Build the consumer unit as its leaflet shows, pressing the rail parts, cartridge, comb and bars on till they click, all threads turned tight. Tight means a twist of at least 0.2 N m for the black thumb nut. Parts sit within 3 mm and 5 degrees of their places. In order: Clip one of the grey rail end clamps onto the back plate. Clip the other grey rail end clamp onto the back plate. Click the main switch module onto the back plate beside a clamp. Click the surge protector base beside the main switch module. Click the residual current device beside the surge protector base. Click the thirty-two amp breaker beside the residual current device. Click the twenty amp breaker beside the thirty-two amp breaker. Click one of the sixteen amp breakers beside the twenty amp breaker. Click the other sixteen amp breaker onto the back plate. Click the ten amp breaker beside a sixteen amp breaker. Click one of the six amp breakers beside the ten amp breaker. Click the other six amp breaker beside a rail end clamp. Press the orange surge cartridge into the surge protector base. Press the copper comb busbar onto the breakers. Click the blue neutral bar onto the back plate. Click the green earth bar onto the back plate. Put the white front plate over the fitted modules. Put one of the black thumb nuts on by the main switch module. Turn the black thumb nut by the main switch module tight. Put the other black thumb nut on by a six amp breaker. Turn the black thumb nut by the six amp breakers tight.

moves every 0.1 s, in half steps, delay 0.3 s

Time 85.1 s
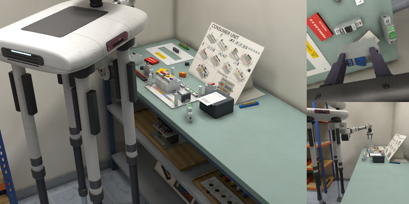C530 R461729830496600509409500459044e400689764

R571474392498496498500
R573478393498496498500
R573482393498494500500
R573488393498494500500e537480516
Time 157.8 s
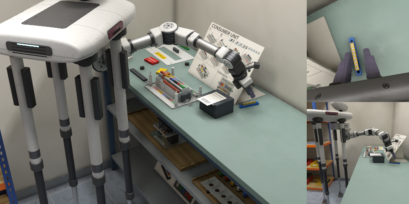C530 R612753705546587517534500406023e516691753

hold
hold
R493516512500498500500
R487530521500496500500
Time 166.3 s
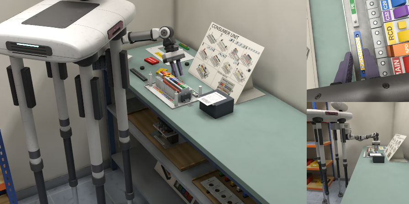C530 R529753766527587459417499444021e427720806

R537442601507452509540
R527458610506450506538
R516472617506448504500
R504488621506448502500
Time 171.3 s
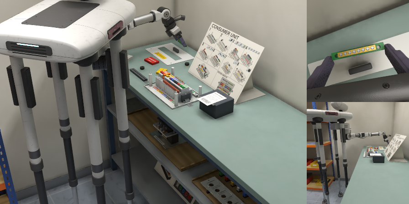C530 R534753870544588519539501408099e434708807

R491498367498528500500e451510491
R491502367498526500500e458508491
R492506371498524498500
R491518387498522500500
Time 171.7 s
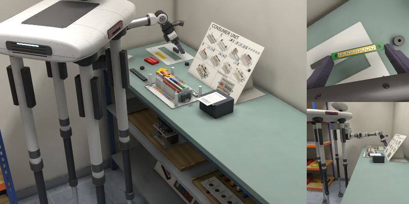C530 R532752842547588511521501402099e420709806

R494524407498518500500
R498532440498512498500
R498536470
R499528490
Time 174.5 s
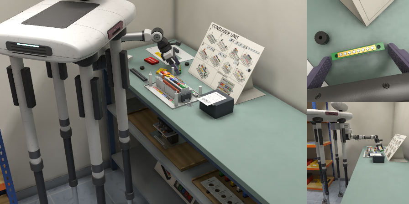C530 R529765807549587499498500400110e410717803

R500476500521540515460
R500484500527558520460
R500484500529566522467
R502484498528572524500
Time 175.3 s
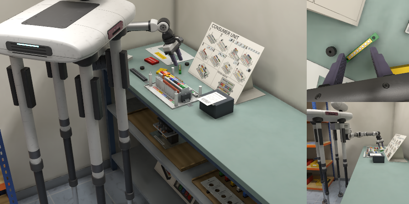C530 R529756807532595499447517417044e420703806

R506488498513574523500
R506496500509568521500
R504506500505556518500
R502520500501536512500
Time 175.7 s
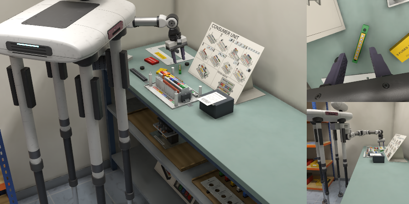C530 R530753807514599499409512460044e432696807

R500530500500516506500
R500528500
R500518500
hold
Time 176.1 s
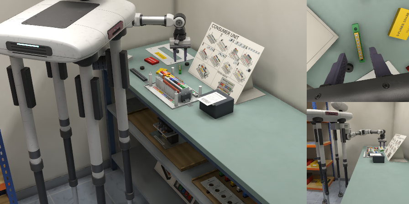C530 R531754807501600500400501499044e440695806

hold
hold
R498518502
R498534502
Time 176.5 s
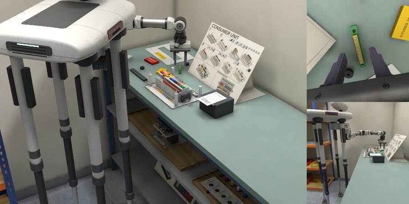C530 R531758807500600500400500501044e441697806

R498538500
R500534500500502500463
R500522500
R500512500
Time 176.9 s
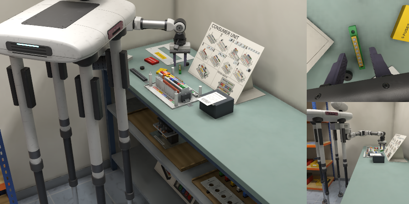C530 R530762807500600500400500501044e440698807

hold
hold
hold
hold
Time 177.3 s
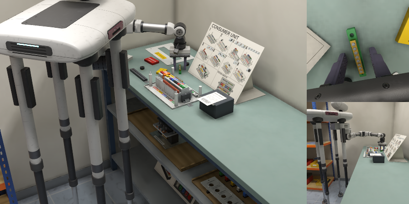C530 R530767807500600500400500502037e441701807

hold
hold
R500478500
R502456496500498500500
R506446470500494500500
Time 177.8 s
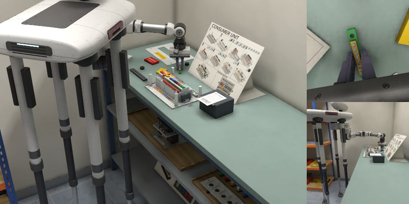C530 R530767807500600500400500502013e440701807

R510450441500488500500e514478497
R518462409500480500500
R521472387500474500500
R522478375500470500500
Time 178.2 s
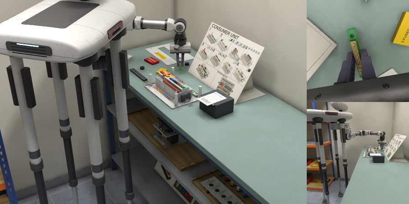C530 R531758803500600500400500499013e441697806

R522482375498468500500
R522484375498466500500
R524484375498466500500
R524484375500468500500
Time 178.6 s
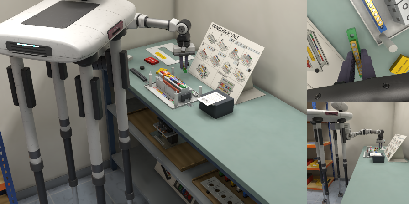C530 R535752780500600501402500479013e448692805

R522488377498470500500
R519502395498476500500
R515518421498482500500
R509534456
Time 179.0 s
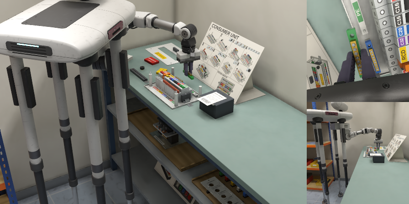C530 R540749753500600501410500457013e462688801

R503538486
R500530500500500500500
R500518502
R500508500
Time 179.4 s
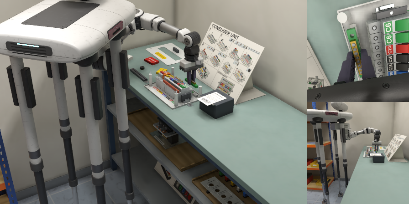C530 R543754739500600500415500447013e474687796

hold
hold
hold
R500508500
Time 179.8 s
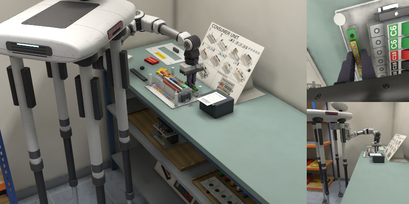C530 R543757739500600500415500447013e474689796

R502514500
R502516500
R500512500
R500510500
R500510500
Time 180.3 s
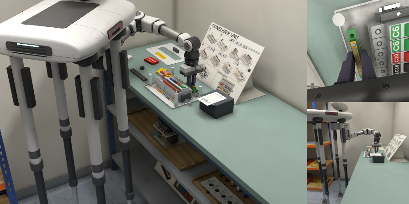C530 R543759739500600500415500447013e474690796

hold
hold
hold
R500508500
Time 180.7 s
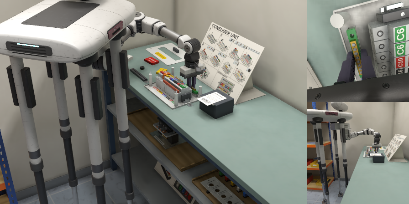C530 R543761739500600500415500447013e475691796

R500516500
R500522500
R500528500
R500532502
R500530502
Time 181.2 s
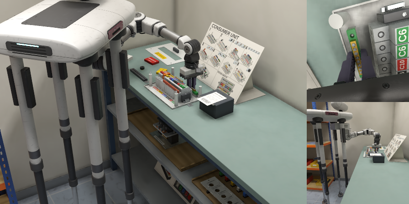C530 R543762739500600500415500447013e475692797

R500514502
R500498500
R500494500
hold
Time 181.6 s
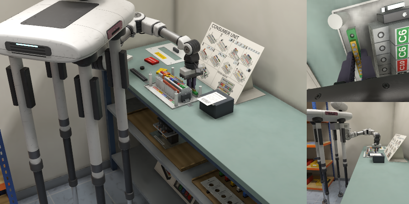C530 R543763739500600500415500447013e475692796

hold
R500496500500500500510
R500500500500500500508
Re500508502
hold
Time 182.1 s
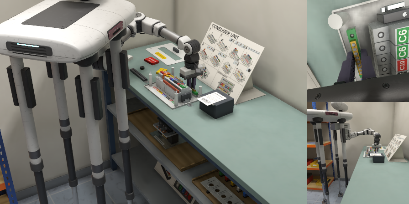C530 R543763739500600500415500447013e475692797

hold
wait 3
R500478502500500500523
R499458508
R495458540502500500500
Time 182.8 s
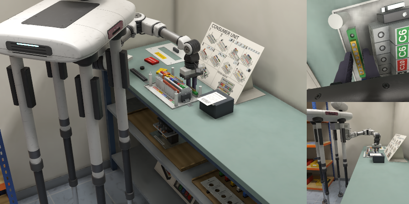C530 R543763739500600500415500447021e475693797

R489472575504500502500
R485482607504500504500
R484488623504500504500
R481490629506500502500
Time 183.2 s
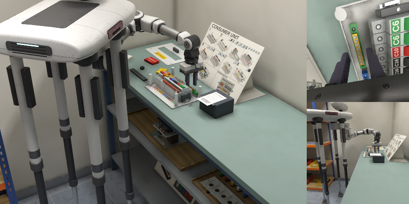C530 R543756742500600501415501447039e472689797

R481492631508502503500
R483494631508502505500
R483496631508500505500
R483494631508500505500
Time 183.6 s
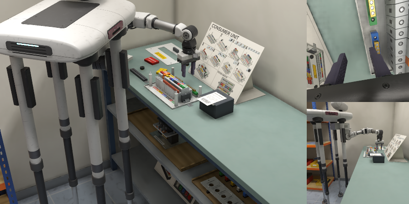C530 R539753767498600504415500448044e459688802

R481494631510502505500
R481494631510502505500
R483494631508500505500
R483494631508500503500
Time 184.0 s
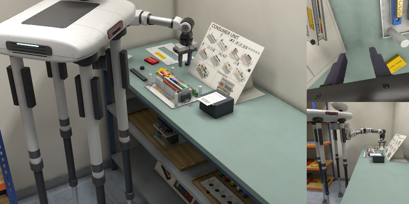C530 R536752795495599509414500448044e450687804

R483494629510500503500
R483494629508502505500
R483494631508502505500
R483496631508500503500
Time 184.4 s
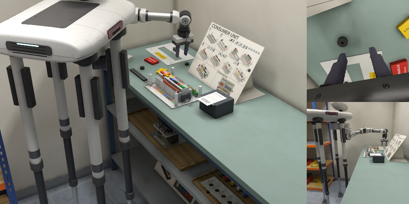C530 R532751823491599514414500449044e448687804

R486498627508500503500
R487502613508502503500
R490510594
R496524558504500500500
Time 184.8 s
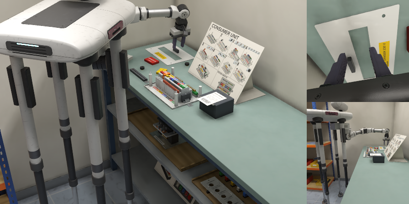C530 R528750851489598519414500449044e452689804

R500534524
R504530504
R502518500
R502508498
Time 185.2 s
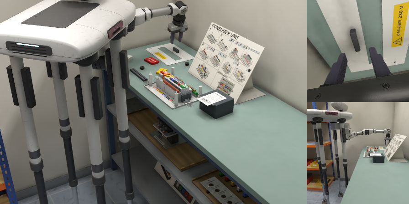C530 R525752870487597521414500450044e461694802

hold
hold
hold
hold
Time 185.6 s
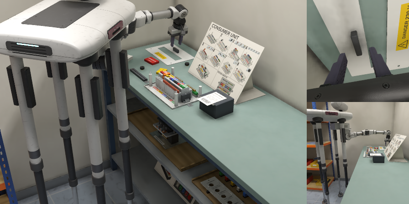C530 R525757871487597522414500450044e461696803

R500520500
R500538500
R500544500
R500536502500500500463
R500524500
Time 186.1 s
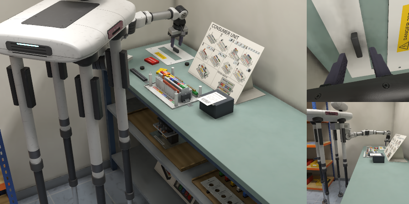C530 R525759870487597522414500450044e461696803

R500514500
hold
hold
hold
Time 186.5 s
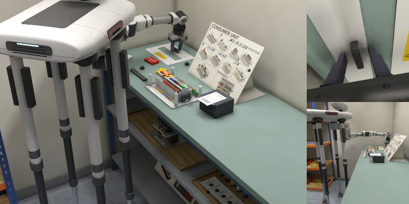C530 R525766871487597522414500450044e462700803

hold
hold
hold
R500482500
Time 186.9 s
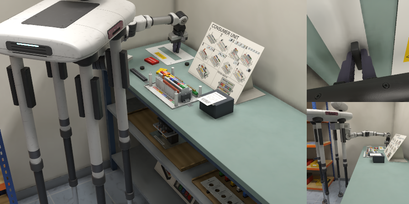C530 R525766871487597522414500450013e462701803

R500464498
R497450486
R490448469
R484452445
R477460422
